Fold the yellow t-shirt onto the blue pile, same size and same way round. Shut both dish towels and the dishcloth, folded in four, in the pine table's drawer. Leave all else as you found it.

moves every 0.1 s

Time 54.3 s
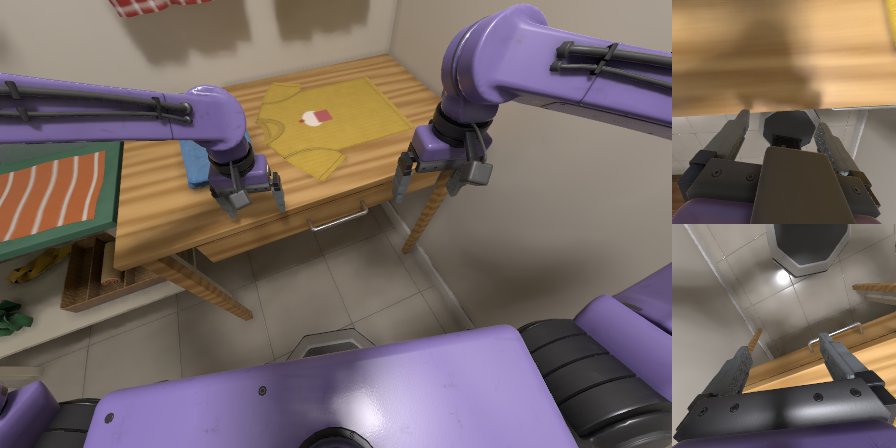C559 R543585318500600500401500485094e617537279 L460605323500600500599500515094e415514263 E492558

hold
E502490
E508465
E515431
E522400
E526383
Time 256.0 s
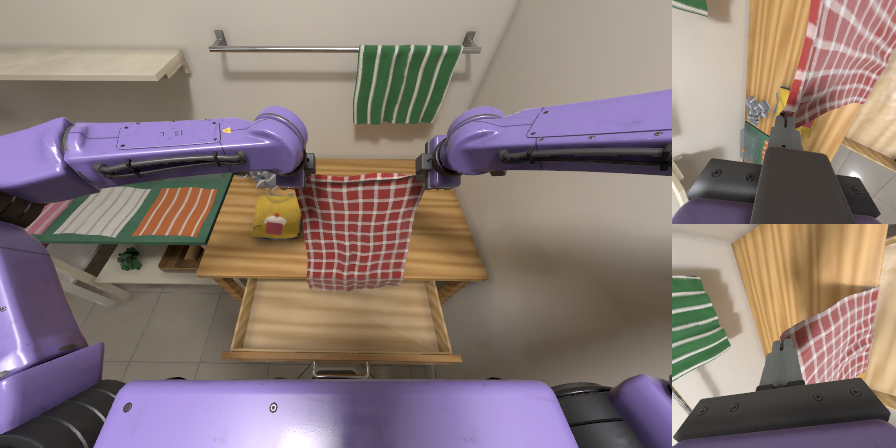C555 R554598354500583556500556417003e596513262 L481598354500583556500556417003e403546292 E500554

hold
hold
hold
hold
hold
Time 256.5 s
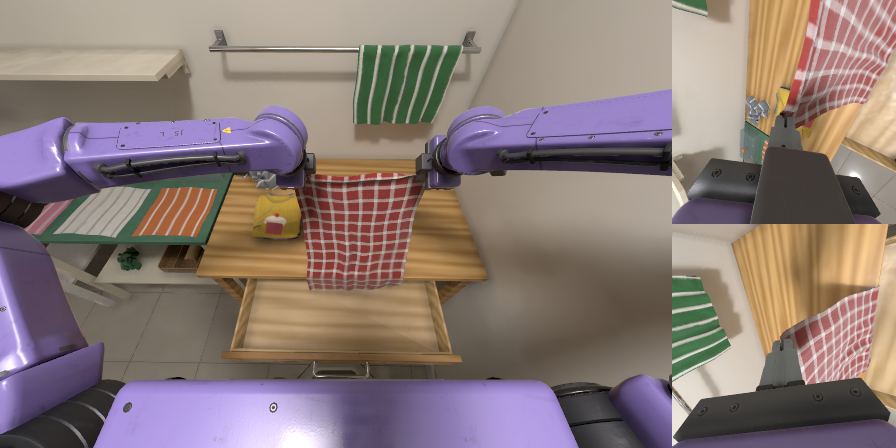C555 R554598354500583556500556417003e596513262 L481598354500583556500556417003e403546292 E500554

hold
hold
R500503509 L500503509501500500500
R500508518501500500500 L500508518502500500500
R500515531502500500500 L500515531503500500500
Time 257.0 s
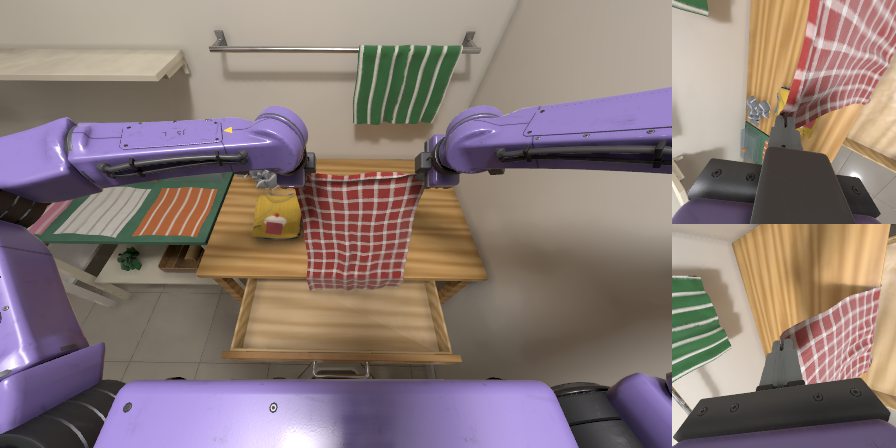C555 R554599356500582557500557418003e595514264 L481599356500582557500557418003e404546293 E500554

R500521540503500500500e486511534 L500521541503500500500e511517514
R500525545504500500500e484515538 L500526545503500500500e513521516
R500527546504500500500e483518538 L500528546504500500500e513523516
R500529543505500500500e481519537 L500530543505500500500e514523515
R500531541506500500500e480520536 L500531541506500500500e514523514
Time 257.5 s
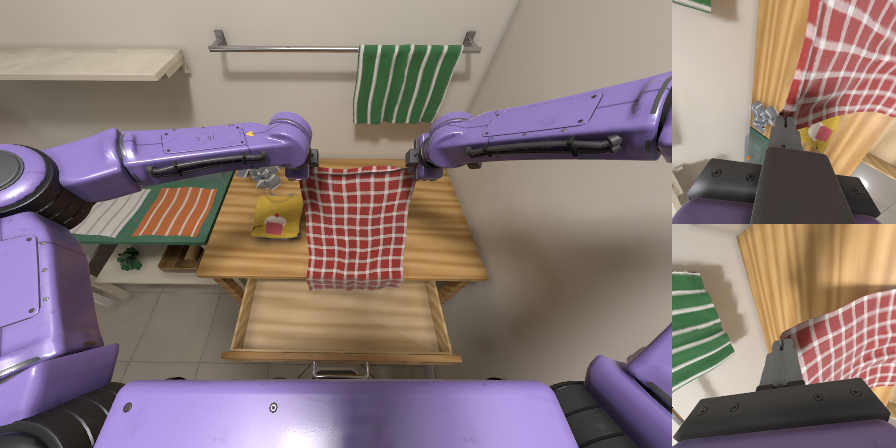C555 R554608373500580560500560420003e589519278 L481608373500580560500560420003e409554298 E500554

R500533539506500500500 L500534539506500500500e514524513
R500536538506500500500 L500536538506500500500
R500538537506500500500 L500539537506500500500
R500539535506500500500 L500540535506500500500
R500534529505500500500 L499535528505500500500
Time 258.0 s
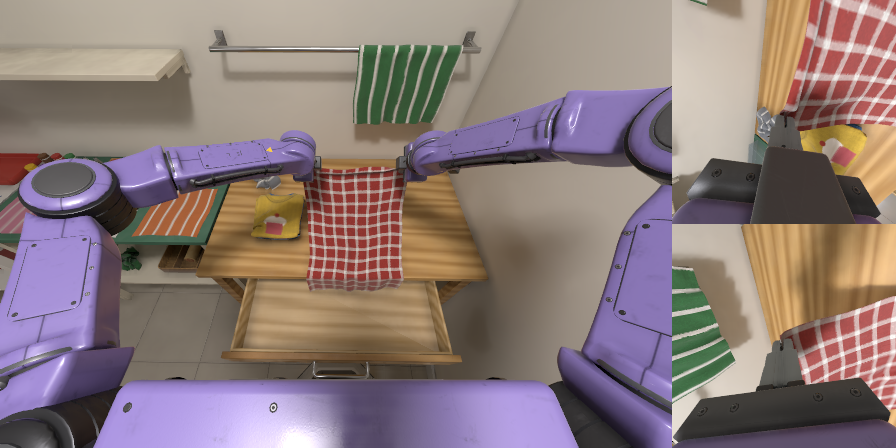C555 R554623388500576566500566424002e580529292 L481623388500576565500565424003e416563303 E500554

R500527521504500500500 L499527521504500500500
R500516512 L500516511
R500507505 L500508505
hold
hold
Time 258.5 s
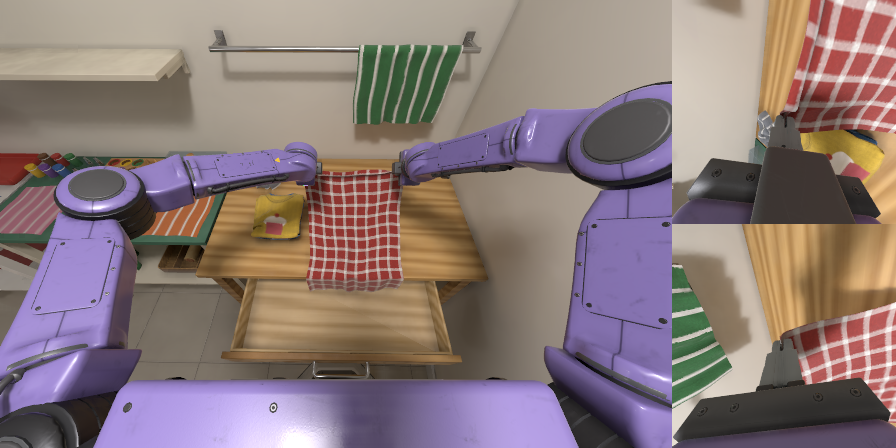C555 R554630394500573568500568427002e577536297 L481630394500573568500568427003e419567305 E500554

hold
hold
hold
R500499505501500500500 L500499505502500500500e500504500
R500498511503500500500 L500498510503500500500e502507501
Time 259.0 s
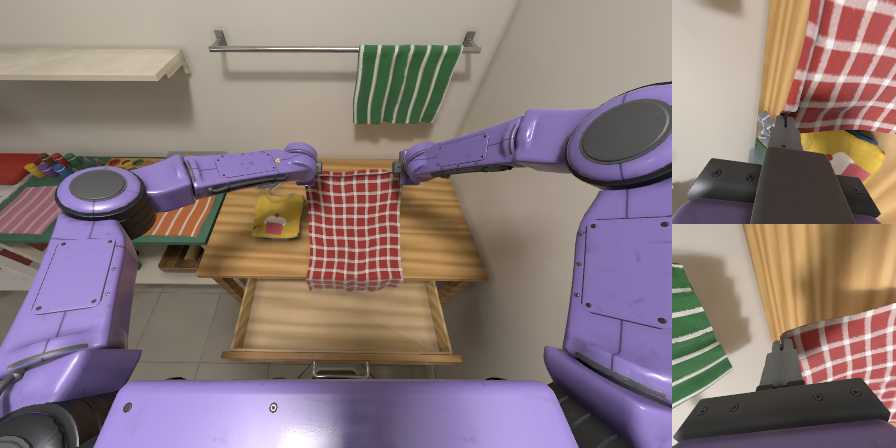C555 R554630395500573568500568427002e577536297 L481630395500573568500568427003e419567305 E500554

R500498519504500500500 L500497518504500500500
R500497525505500500500 L500497525505500500500
R500497528506500500500 L500497528506500500500
R500496529506500500500 L500497529506500500500
R500497524506500500500 L500497524506500500500
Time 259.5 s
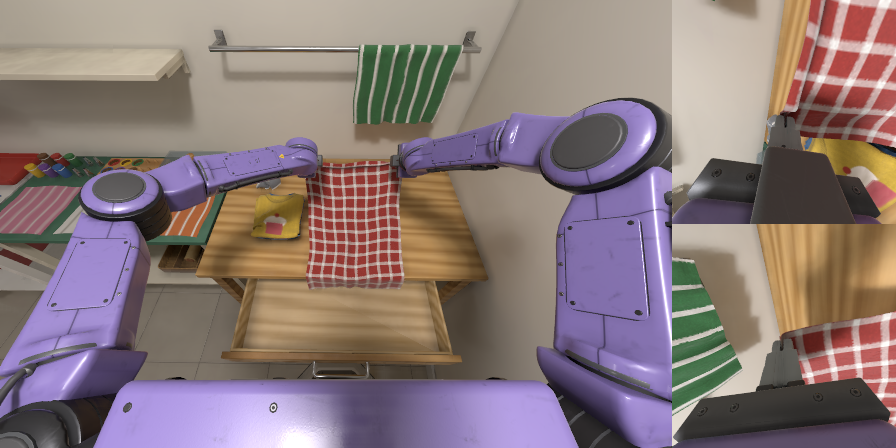C555 R554629404500568573500573432003e575541300 L481629404500568573500573432003e423570306 E500554

R500497519 L500497518
R500498511503500500500 L500498511503501500500
hold
L499500502501500500500
hold
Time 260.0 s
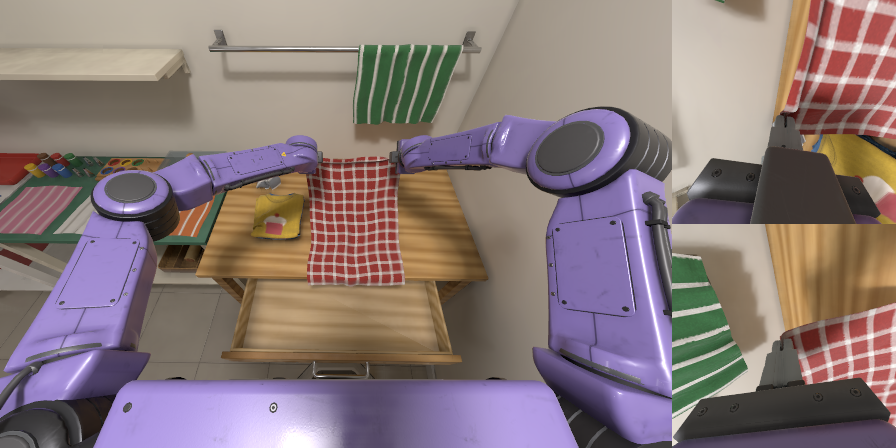C555 R554629408500566575500575434003e574544302 L481629408500566575500575434003e426571307 E500554

hold
hold
hold
hold
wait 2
R500506496499500500500 L500506496499500500500
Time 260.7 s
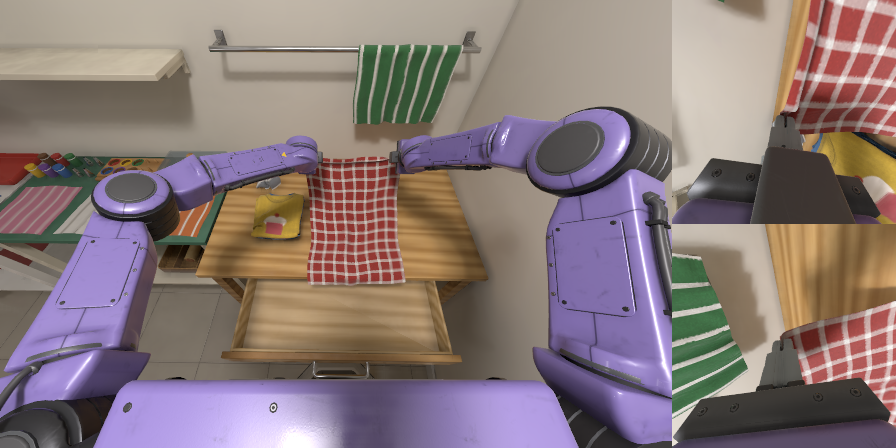C555 R554629408500566575500575434003e574544302 L481629408500566575500575434003e426571307 E500554

R500514492e508506501 L500514491
R500524484498500500500e513509502 L500524483498500500500
R500530477497500500500e517510501 L500530477497500500500e489511498
R500531471497500500500 L500531471496500500500
R501529466497500500500 L500529466
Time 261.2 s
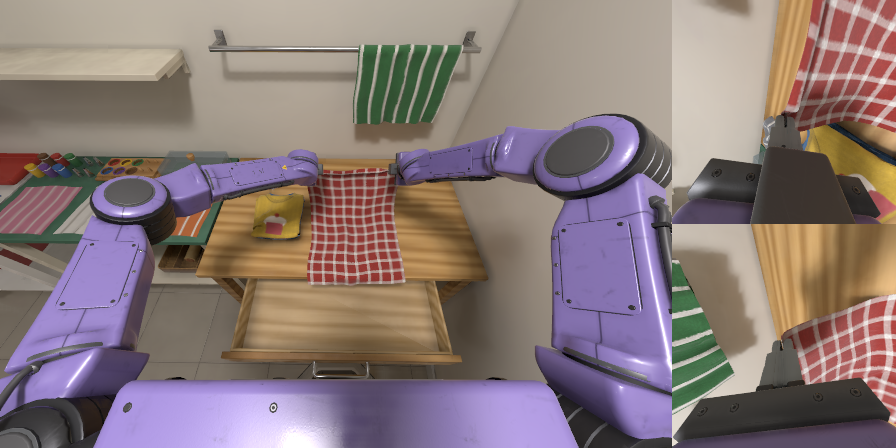C555 R554638402500568573500573432003e579546302 L481638402500568573500573432003e423574307 E500554

R501524461 L500525460498500500500
R502521456e520503496 L502521456e481504494
R502518452e533504490 L502518452e481505494
R502517450 L502518450e481506493
R502518450 L502518450e484505494
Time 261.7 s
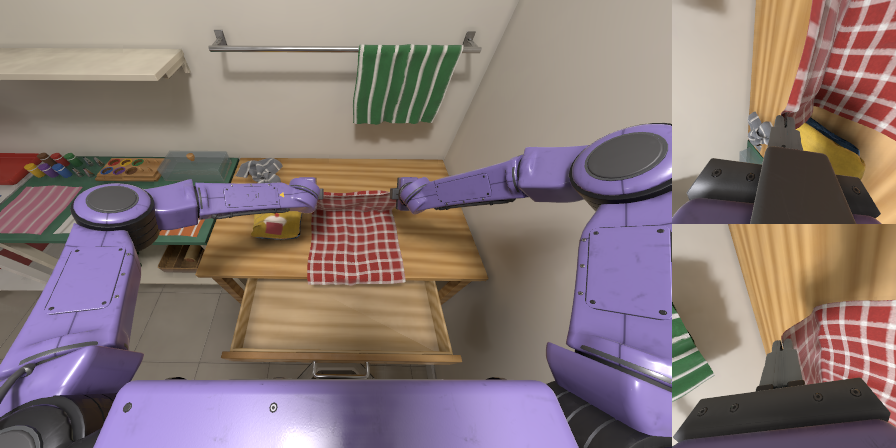C555 R555647384500570572500572430002e591548299 L482647384500569572500572431003e416576304 E500554

R501519451 L502520450e486508494
R500521452 L500522451e487510494
R499522452 L500523452e490510495
R500525453 L499524453e491512495
R500525454 L500525454e495515496
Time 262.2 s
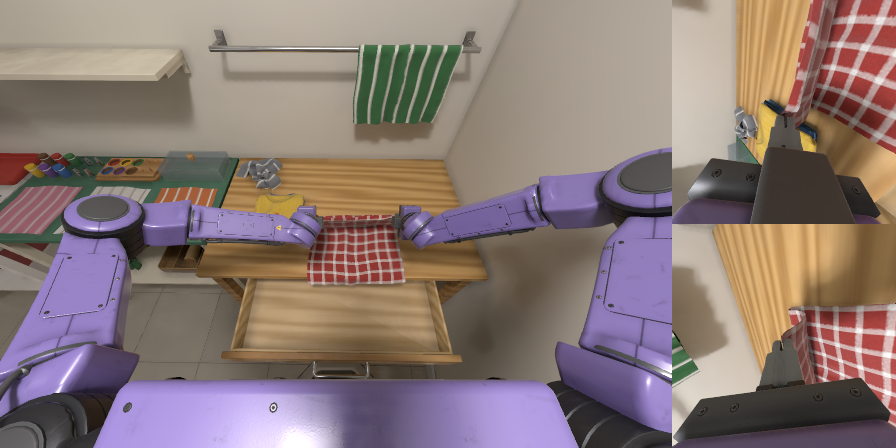C555 R555655364500570572500572430002e601553296 L482655364500569572500572431003e411579302 E500554

R500526456 L500525455e496517496
R500525458 L500525458e497518496
R500525460501500500500 L500525460e498519496
R500525462 L499525462501500500500
R500525464502500500500 L499525463502500500500
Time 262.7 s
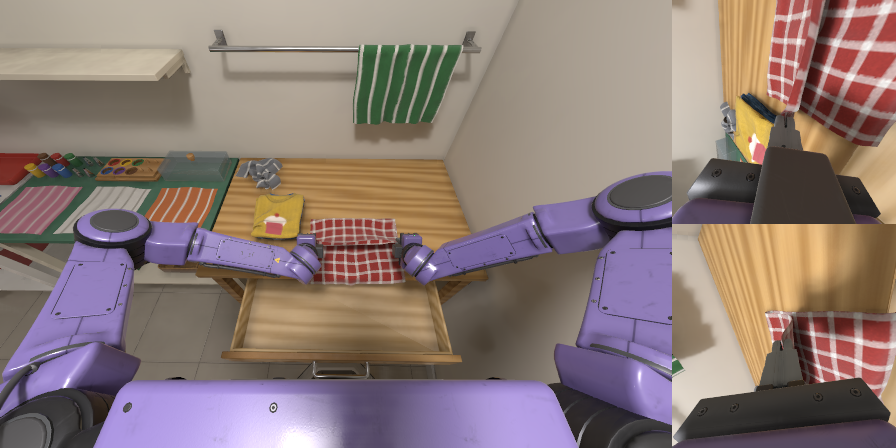C555 R555665347500569572500572431002e605561295 L482665347500569572500572431003e409586300 E500554

R500525465502500500500 L500525465
R500525466502500500500 L500526466502500501500
R500525467502500500500 L500526468502500501500
R500525469502500500500 L500526469
R500525472502500500500 L500525472502500500500e504524493
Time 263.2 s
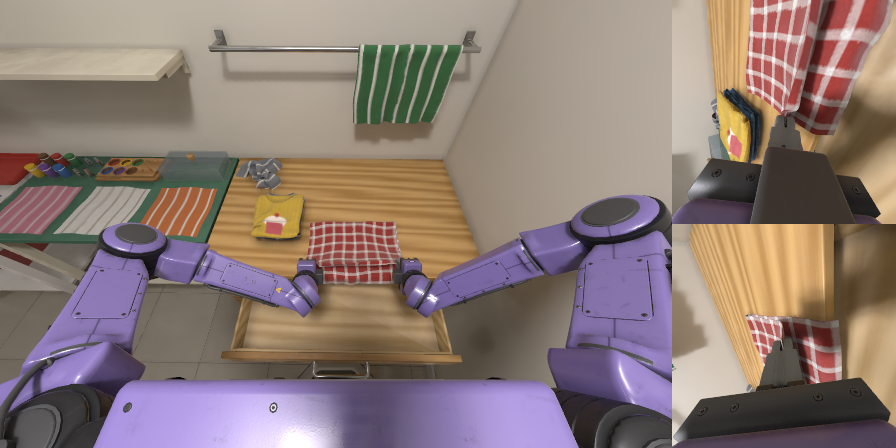C555 R555676334500567574500574433002e607573295 L482676334500567574500574433003e411595299 E500554

R499521477502500500500 L500521476
R499517483 L500516482
R500510490 L500509490501500500500
R500505495
hold
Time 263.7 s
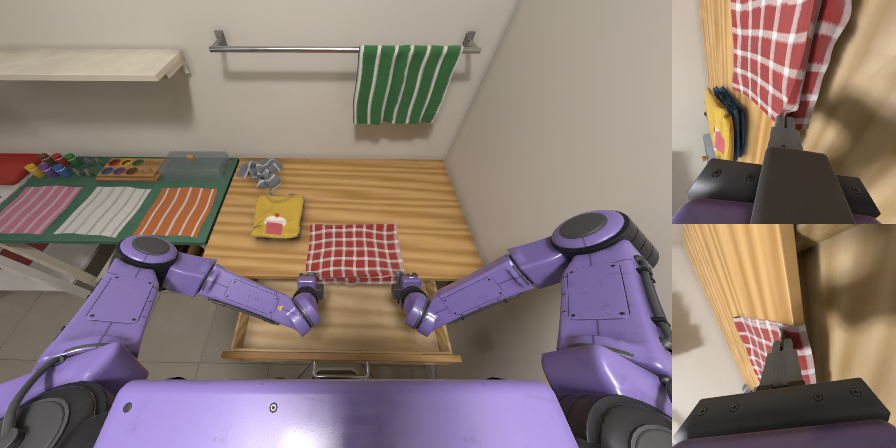C555 R555682327500566575500575434002e606580296 L482682327500566575500575434003e412601297 E500554

hold
hold
R500501496 L499501496
R500502493 L499502493
R500503489 L500503489
R500502489 L500503489
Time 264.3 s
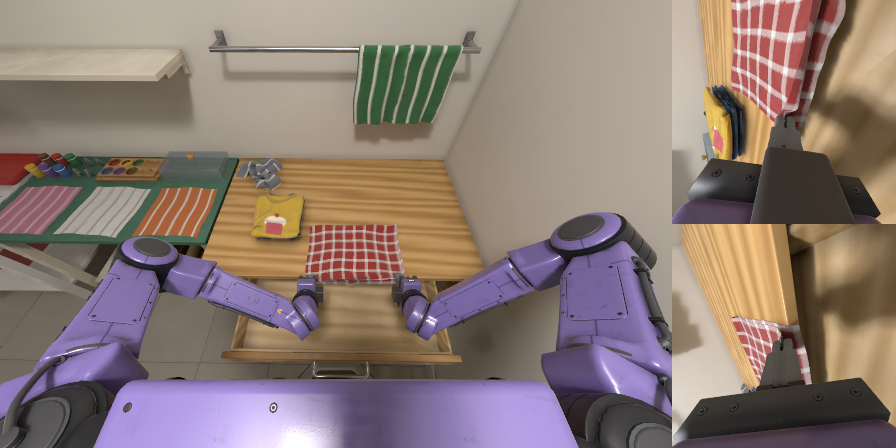C555 R555683325500566575500575434002e606581295 L482683325500566575500575434003e412602297 E500554

L500502491
R500501496
hold
hold
hold
R500498501500500500510 L500499501500500500510
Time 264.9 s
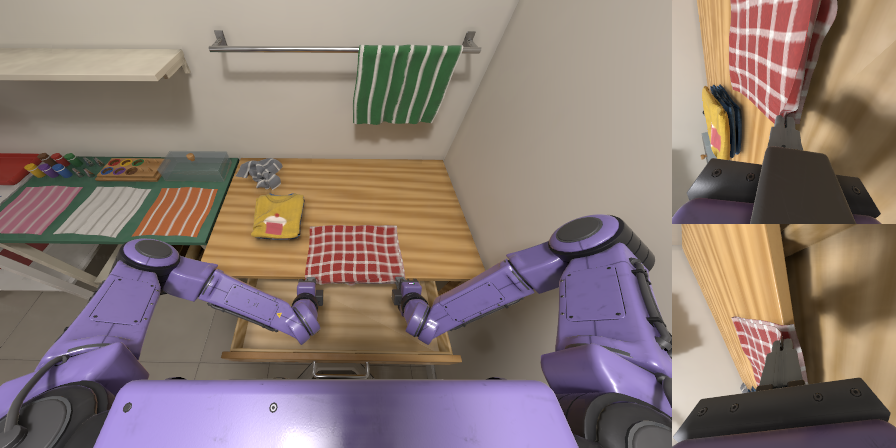C555 R555683323500566575500575434002e606582295 L482683323500566575500575434003e412603296 E500554

R501497502500500500514 L500498502500500500515
R501496503 L500496504
R500496503500500500509 L500496504500500500508
R500496504 L500495504
R500496504 L500496503
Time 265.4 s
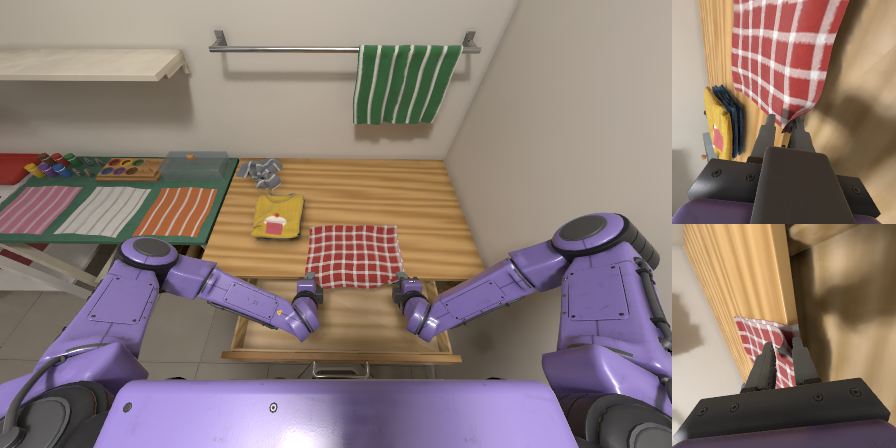C555 R555682324500566575500575434025e607581295 L482682324500566575500575434026e412602297 E500554

R500497503
R500498501
L500499501
hold
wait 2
R500498496 L500498496
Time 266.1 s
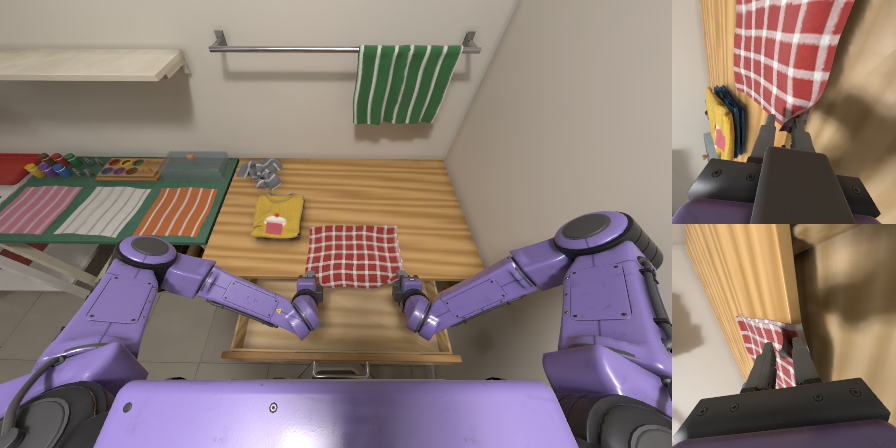C555 R555681325500566575500575434025e607580295 L482681325500566575500575434026e412601297 E500554

R500495492499500500504 L500495492499500500504
R500491487498500500500 L500491487498500500500
R500488484498500500500 L500488483
R500487481497500500500 L500487481497500500500
R500487481497500500503 L500487481497500500504e493501496
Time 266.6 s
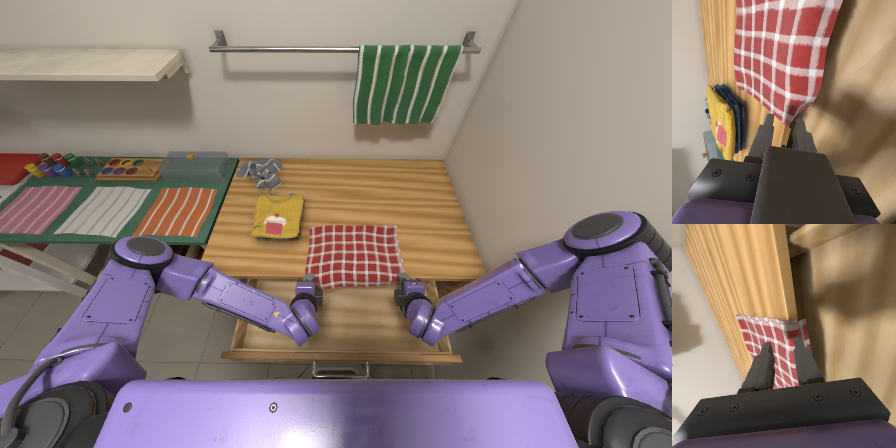C555 R555678320500568573500573432029e609578293 L482678320500568574500574432030e410601296 E500554

R500489484 L500489484e494502496
R499491488 L500492488498500500500
R500495492499500500500 L500495492
R500498496
hold
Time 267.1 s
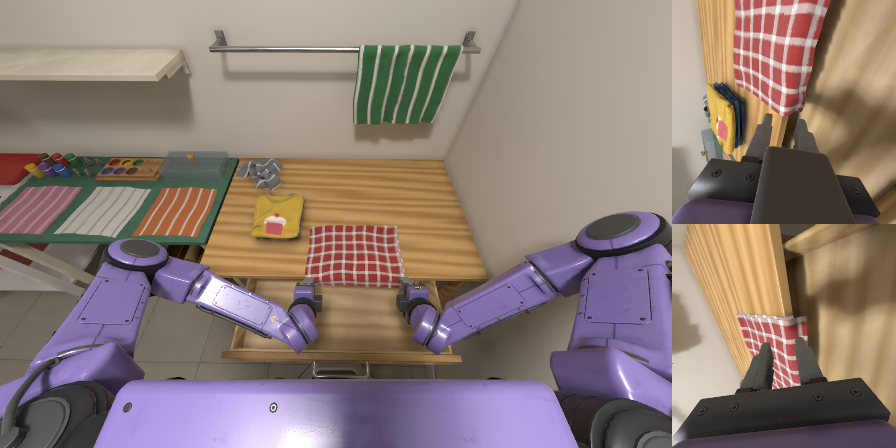C555 R555675315500570572500572430032e611576292 L482675315500570572500572430034e408601295 E500554

hold
hold
hold
hold
hold
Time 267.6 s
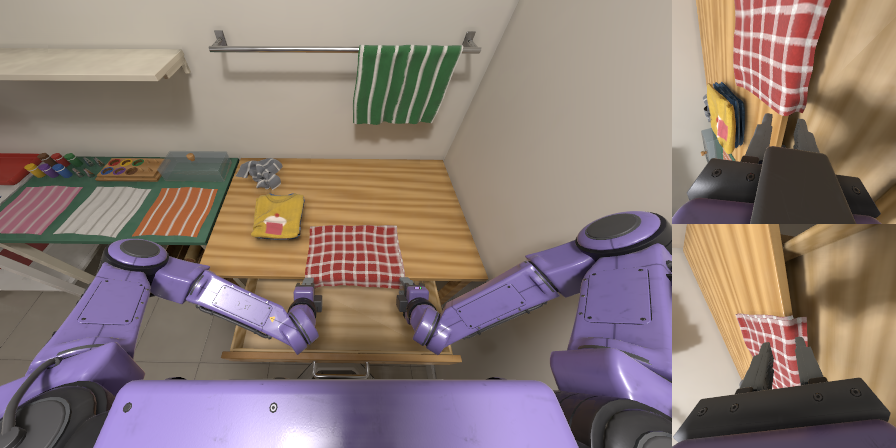C555 R555675315500570572500572430032e611576292 L482675315500570572500572430034e408601295 E500554

hold
hold
hold
hold
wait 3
R495501499500500500504 L502496505499503503500
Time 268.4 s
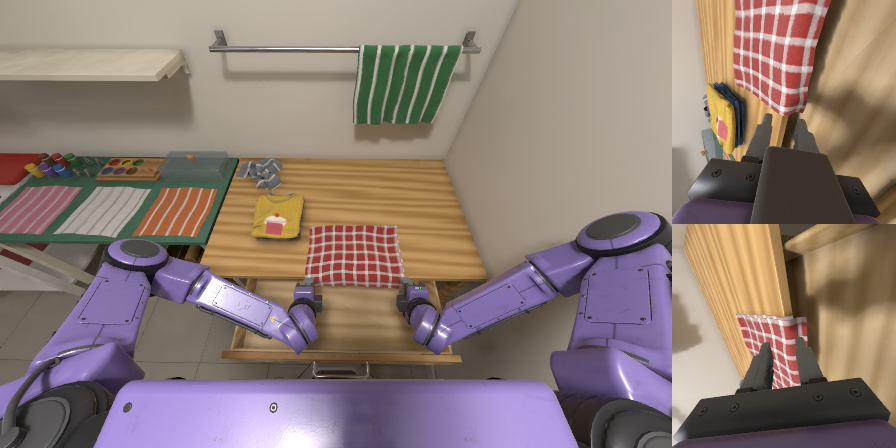C555 R555675315500570572500572430032e611576292 L482675315500570572500572430034e408601295 E500554

R490502499500500500511 L505492511498506506503
R483503498 L509486519497511509500
R478504498500500500507 L511483525496514512505
R476505498 L513482529495516514500
R475506498500500500507 L514482530495517515500e512472513
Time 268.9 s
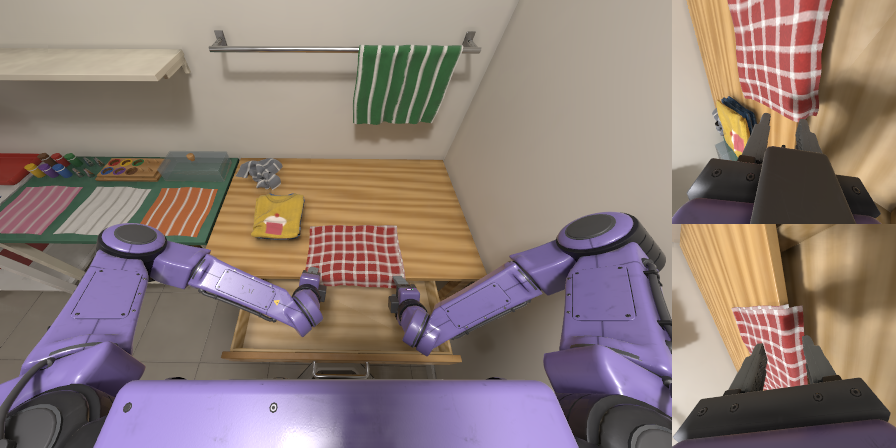C555 R548676315500570572500572430050e607581295 L485670322501573569481567429039e411592300 E500554

R476506499 L515484531495517515500
R476506499500500500507 L515487530494518515504
R477506499 L516490531494518515500
R478507499500500500504 L516492530494518515500
R480507499 L517495531495518514500e519485508
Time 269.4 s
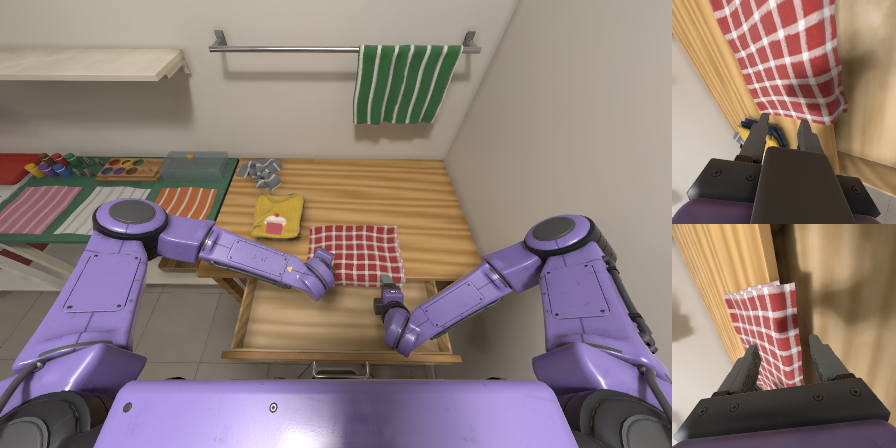C555 R539679314500570572500572430069e599587299 L492665335501578562450554433043e417582304 E500554

R481507500501500500504e486516503 L517498530495518513500e518489508
R482507501 L518501530495519512500e519492506
R481507501501500500504 L519502530495520512500e521493506
R482507502 L519503531495520512500e520496505
R483508503501500500504 L520504531495520511503
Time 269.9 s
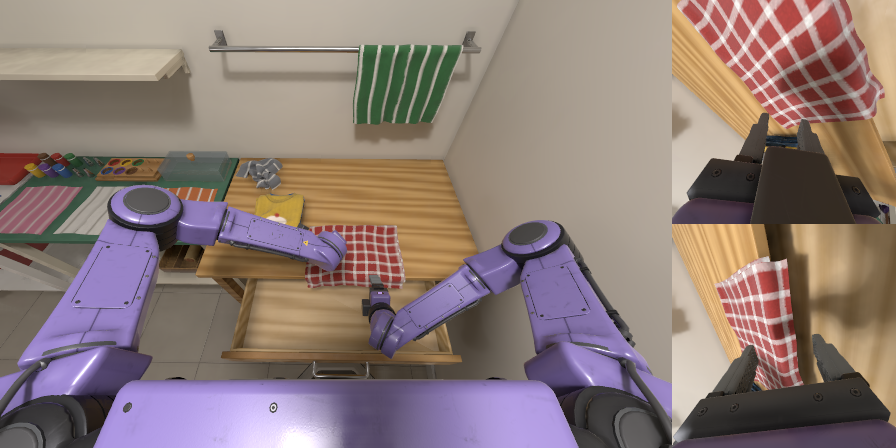C555 R531681315501569573500573431077e593593300 L499665347501583556425538446043e425578307 E500555

R483508503 L520506531495520511500
R483508504502500501504 L521507530495521511500
R484508504 L521509530495521511500
R485509504501500500504 L522511530495520511500
R486509505501499500500 L522514530495520511500e534516500
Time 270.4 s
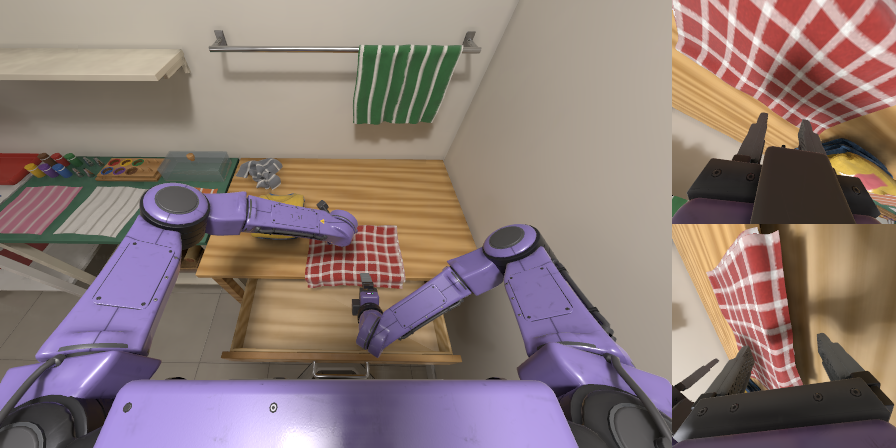C555 R525685316500567574499574433089e587598301 L507668360503587549408521468046e437579309 E500554

R486509505501499500504 L523516530495520511500e538521498
R487509506 L523518531495520512500e540525493
R488509506501500500500 L522519530496520511500e544529491
R490508505501500500500 L519518525496517509500
R493507504 L515515519497513507500
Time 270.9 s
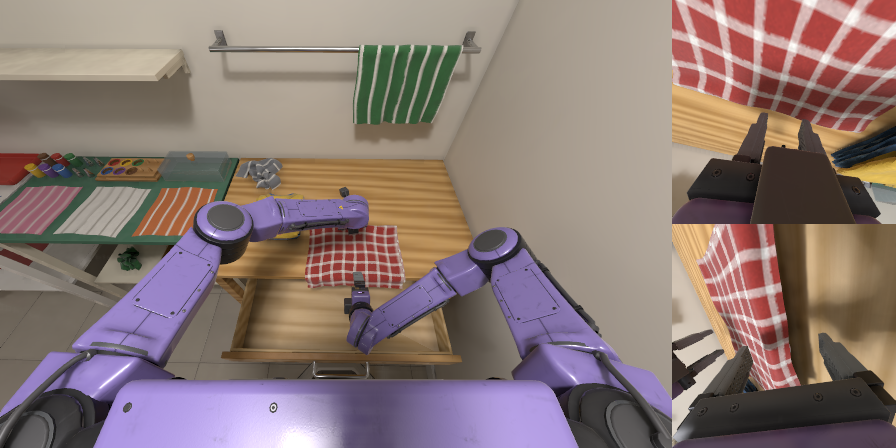C555 R519689318500566575500575434093e581601301 L516675372501591542400504493046e453589306 E500554

L509509511499508504500
hold
hold
hold
hold
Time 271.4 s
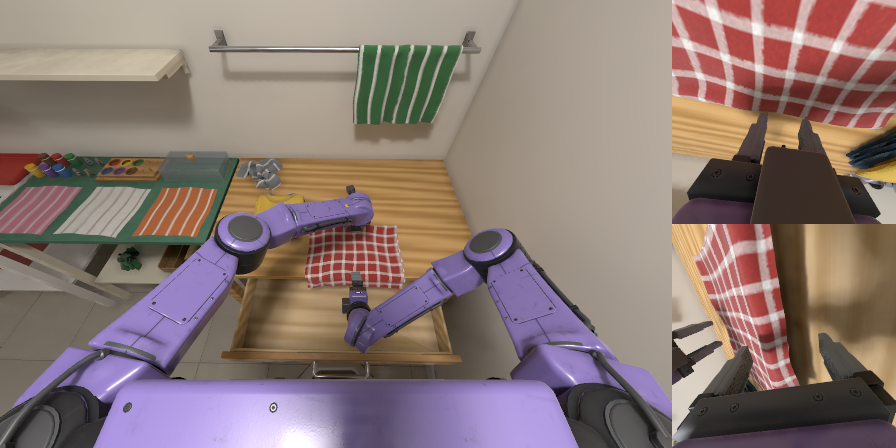C555 R518690319500566575500575434093e580602302 L519678375501591541400501500046e459593304 E500554

R501501506 L500504500
R501502511 L501508500
R501502518 L502513500
R501502521 L502515501
R501501522 L502515500
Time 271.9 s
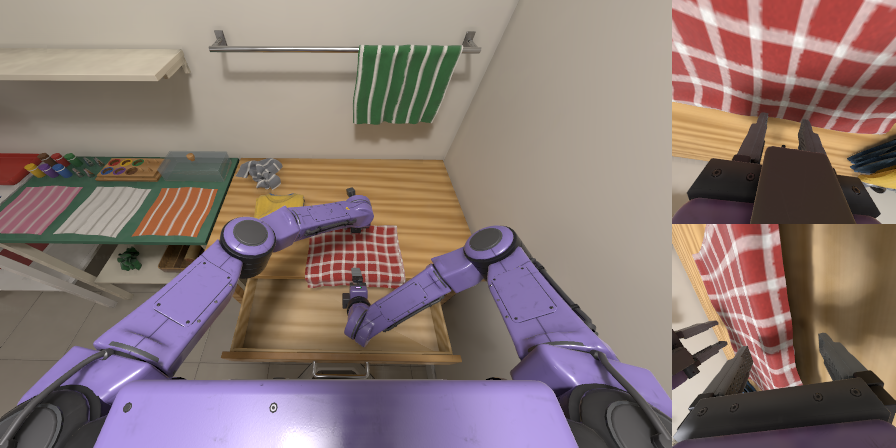C555 R519690324500566575500575434093e580600302 L519681375500591541400500500046e462595303 E500554

R501501520 L501513500
R500500518 L501512500
R500499516e501497501 L501509500
R500499512 L500507500
R500499509 L500504500
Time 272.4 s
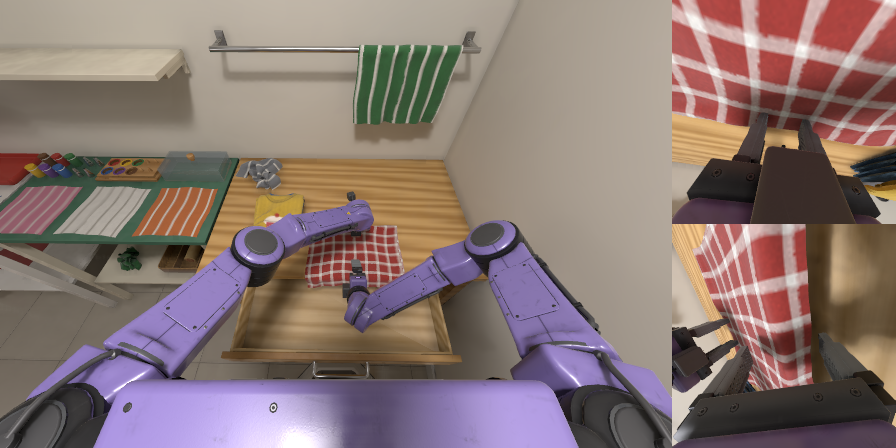C555 R519690331500566575500575434093e579598303 L519685375500591541400500500046e465598300 E500554

hold
hold
hold
hold
R500499499500500500490 L500504500499500500496
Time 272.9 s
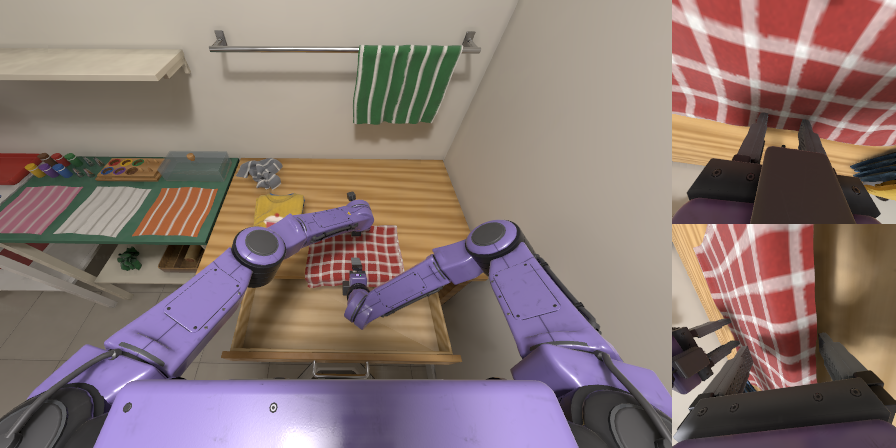C555 R519690333500566575500575434087e580597304 L519685376500591541400500500046e465598300 E500554

R500498497500500500478 L500504500499500500490
R500497495
R500496495500500500488 L500504500500500500493
R500496495
R500496496500500500488 L500504500500500500494
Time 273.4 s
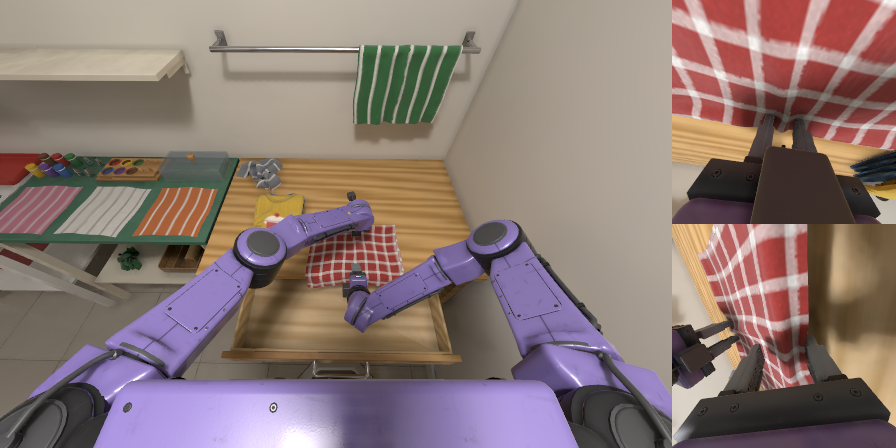C555 R519689330500566575500575434047e580597304 L520685376500591541400500500024e466599300 E500554

R500497495
R501497495500500500489 L499504500500500500494
R501497495
R501496495500500500490 L499504500500500500493
R500496495500500500490
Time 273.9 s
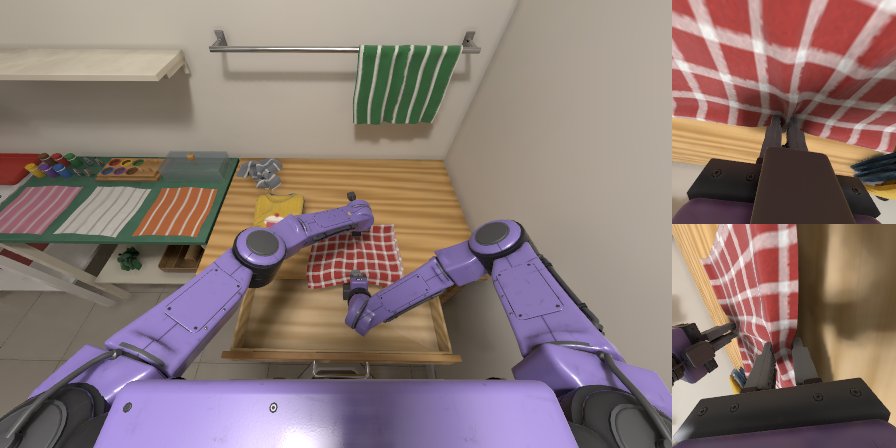C555 R519687328500566575500575434026e581597304 L519685376500591541400500500012e466599300 E500554

R500496495500500500490 L499504500499500500496
R500497495500500500490
R500497495500500500492
R500499495500500500492
R499501494499500500495
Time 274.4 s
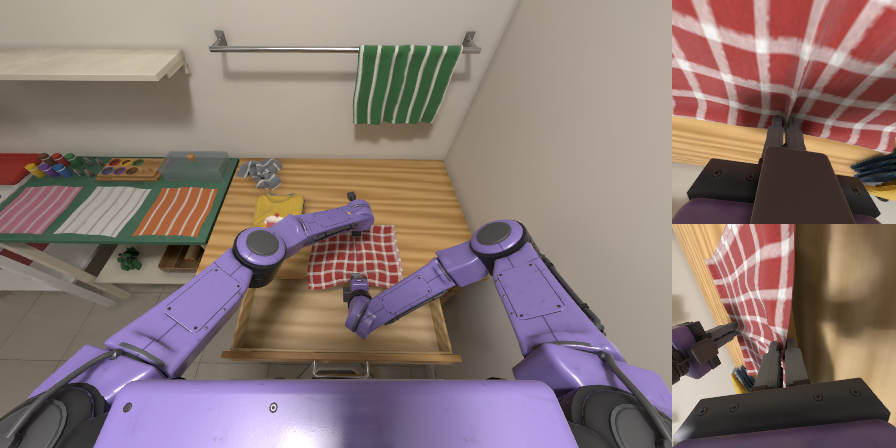C555 R519686326500565576500576435011e581597304 L520685376500591541400500500009e466599300 E500554

R499502495499500500495
R499502495499500500495
R500502496499500500495
R500501496499500500495
hold
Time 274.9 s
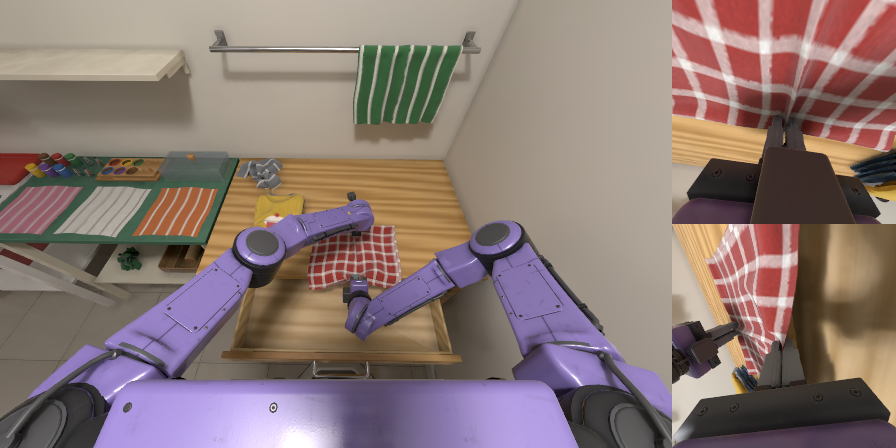C555 R519686326500565576500576435006e581597304 L520685375500592540400500500009e466599300 E500554

R500502496
hold
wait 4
R500498497 L499499502
R500492497 L498494501
R500484498 L498486501
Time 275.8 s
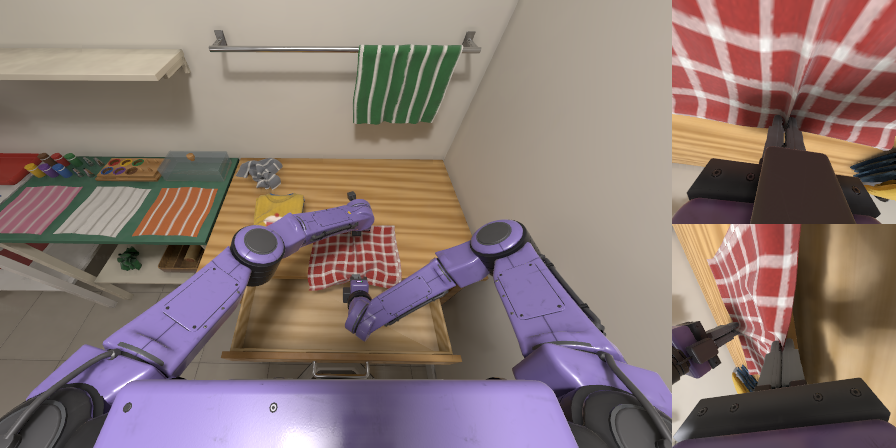C555 R519685326500565576500576435005e581597303 L520685375500592540400500500007e465598300 E500554

R500477499 L498478501499500500500
R500471499 L498471500499500500495
R500468500499500500500e512483501 L499467498498500500500e485481510
R500466500498500500500e513482501 L499465498498500500500e486481510
R500464500497500500500e514480500 L500463498497500500500e488481509
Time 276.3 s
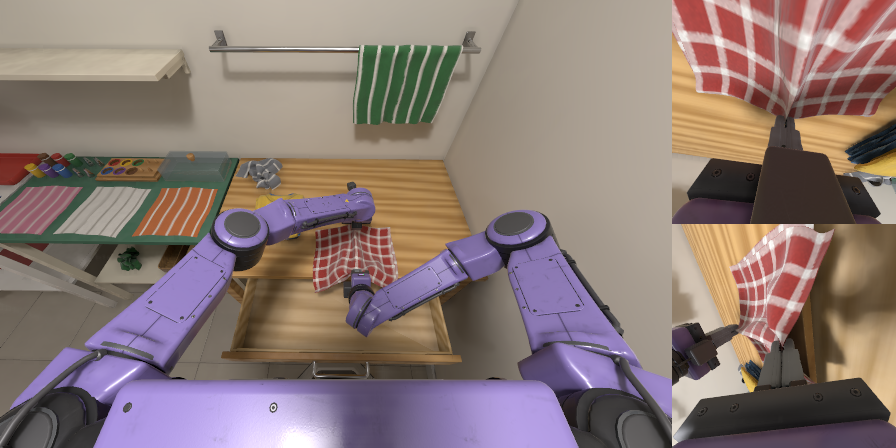C555 R519673325500567574500574433005e586590304 L519673375500592538400500500002e459591305 E500554

R500462500497500500500 L500462499496500500500e489480507
R500460499496500500500 L500460499496500500500e490479506
R499458499 L500457498496500500500e492477506
R499456499496500500500 L500456498496500500500e493477505
R500454498496501500500 L500453498496500500500e493476504
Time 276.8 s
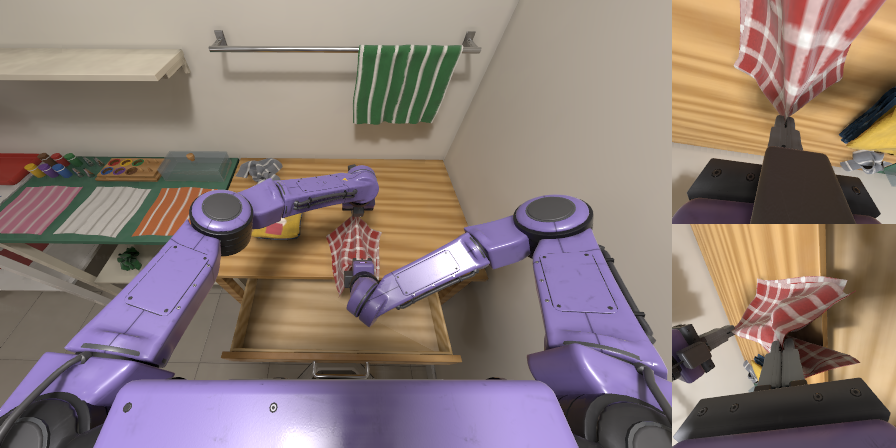C555 R519656325500570571500571430005e591580304 L519656374500594534400500500002e454582307 E500554

R500453498 L500453498496500500500e494477503
R500458498497500500500 L500459498496500500500e496480502
R500467498 L500468499e497486501
R500480499 L500481499
hold
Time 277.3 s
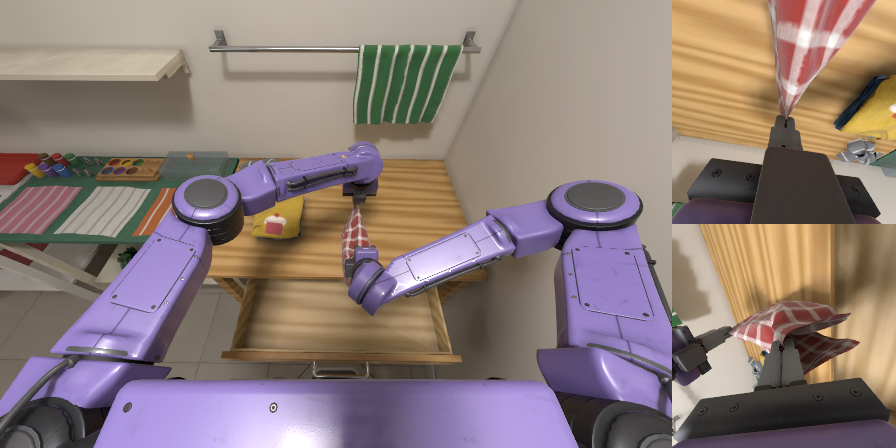C555 R519642324499573569500569427005e595570302 L519642373500595530400500500002e452574308 E500555

hold
hold
hold
hold
hold
